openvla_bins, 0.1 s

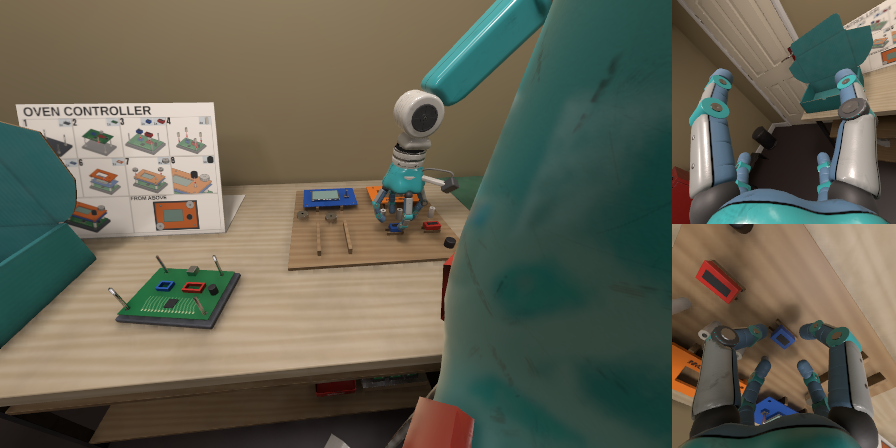R 138 -17 510, 0 81 59, -100 5 -8, 50, tips 0 -32 123, 31 0 123, 0 32 123, -32 0 123. L -453 137 -229, -60 -41 68, 78 -50 39, 126, tips 0 73 123, 73 0 123, 0 -73 123, -73 0 123. Base. Head -55 36. Camera 343, 0 -81 -59

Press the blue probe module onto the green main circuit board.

128 131 130 128 127 127 83 128 130 128 126 128 128 128 126 128 130 128 128 128 128 128 128 128 128 255 128 128 128 128 128 128 128 128 128 128 128 128 128 128 128 128 128
